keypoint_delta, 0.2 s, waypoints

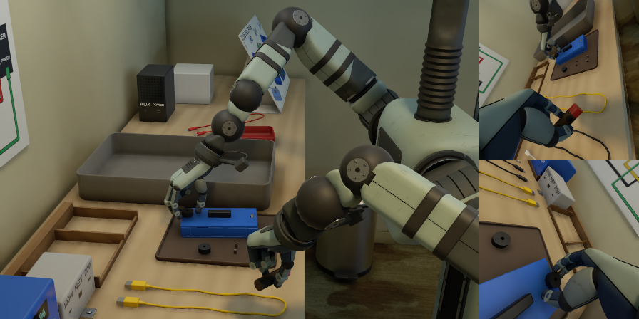R -103 583 1048, 1 100 1, -93 2 -37, 30, tips 12 19 104, 20 62 105, 6 60 104, -8 35 48. L 56 519 723, 0 100 0, 67 0 -74, 5, tips 12 -28 104, 13 -52 105, 5 -38 53, -8 -37 47. Base. Camera 630, 0 40 92, 100 -1 0

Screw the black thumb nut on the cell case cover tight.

R498500501494499522509499475t500496500i500503500m500504500r500500505 L500500500497500504504500497t501484494i502514495m500500500r500500500 B500500500
